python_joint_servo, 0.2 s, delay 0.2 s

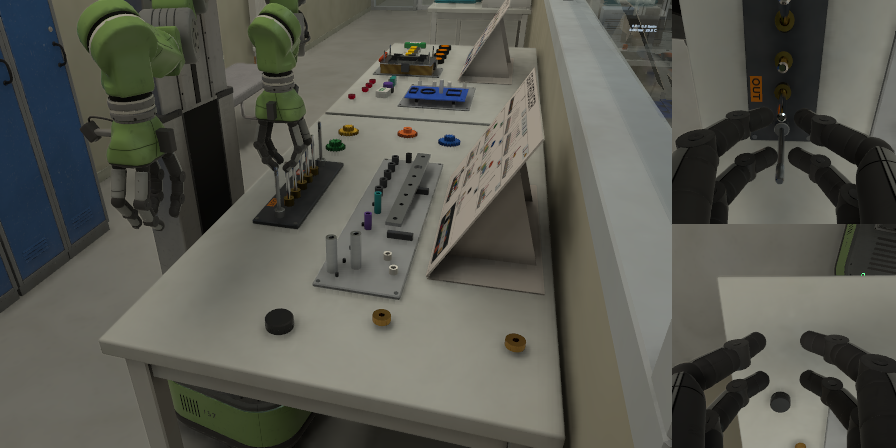R joints 59 -33 88 51 129 136 -31, 275 -516 166, 0 0 -100, -20 98 0, 26, tips 18 -21 147, 18 21 147, -18 21 147, -18 -21 147. L joints -61 -8 51 65 127 140 18, 282 -169 116, -1 1 -100, 98 18 -1, 15, tips 18 15 147, 18 -16 147, -18 -13 146, -18 12 146. Torso joints 835. Base. Camera 848 -1028 544, -41 77 -49, 89 45 -3
right.servo_j([1.022, -0.573, 1.542, 0.894, 2.255, 2.365, -0.533])
right.gripper.move(0.026)
right.move_thumb(0.018, -0.021, 0.147)
right.move_index(0.018, 0.021, 0.147)
right.move_middle(-0.018, 0.021, 0.147)
right.move_ring(-0.018, -0.021, 0.147)
left.servo_j([-1.065, -0.140, 0.891, 1.140, 2.210, 2.437, 0.309])
left.gripper.move(0.015)
left.move_thumb(0.018, 0.015, 0.147)
left.move_index(0.018, -0.016, 0.147)
left.move_middle(-0.018, -0.013, 0.146)
left.move_ring(-0.018, 0.012, 0.146)
torso.move(0.835)
base.move(0.000, 0.000, 0.000)

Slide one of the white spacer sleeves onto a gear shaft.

right.servo_j([0.969, -0.569, 1.498, 0.949, 2.235, 2.393, -0.500])
left.servo_j([-0.978, -0.274, 1.112, 1.141, 2.050, 2.645, 0.191])
left.gripper.move(0.025)
left.move_thumb(0.018, 0.021, 0.146)
left.move_index(0.018, -0.021, 0.147)
left.move_middle(-0.018, -0.021, 0.147)
left.move_ring(-0.018, 0.021, 0.147)
torso.move(0.834)
